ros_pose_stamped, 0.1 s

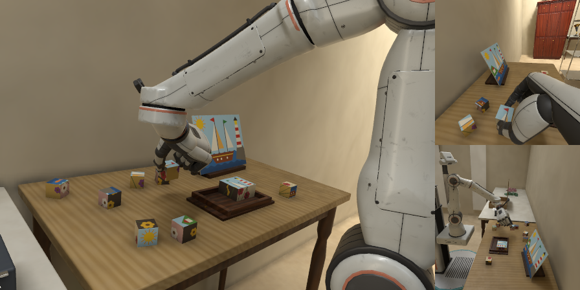R 609 -53 109, 62 -7 -78, -4 -100 6, 18, tips 21 40 176, 22 95 178, 9 64 89, -15 61 80, -31 60 72. Base. Camera -23 416 349, 69 -70 -21, -69 -71 11
pose: {position: {x: 0.6094, y: -0.0534, z: 0.1086}, orientation: {x: 0.944, y: -0.007, z: 0.329, w: 0.036}}
gripper: {position: 0.0181}
thumb: {thumb_x: 0.0215, thumb_y: 0.0397, thumb_z: 0.1760}
index: {index_x: 0.0215, index_y: 0.0948, index_z: 0.1776}
middle: {middle_x: 0.0094, middle_y: 0.0635, middle_z: 0.0893}
ring: {ring_x: -0.0147, ring_y: 0.0612, ring_z: 0.0795}
little: {little_x: -0.0313, little_y: 0.0599, little_z: 0.0725}
base: {forward: 0.0000, left: 0.0000, turn_left: 0.000}

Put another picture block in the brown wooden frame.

pose: {position: {x: 0.6034, y: -0.0664, z: 0.1113}, orientation: {x: 0.938, y: 0.061, z: 0.339, w: 0.021}}
gripper: {position: 0.0031}
thumb: {thumb_x: 0.0233, thumb_y: 0.0599, thumb_z: 0.1706}
index: {index_x: 0.0246, index_y: 0.0738, index_z: 0.1716}
middle: {middle_x: 0.0094, middle_y: 0.0636, middle_z: 0.0894}
ring: {ring_x: -0.0150, ring_y: 0.0617, ring_z: 0.0790}
little: {little_x: -0.0307, little_y: 0.0598, little_z: 0.0726}
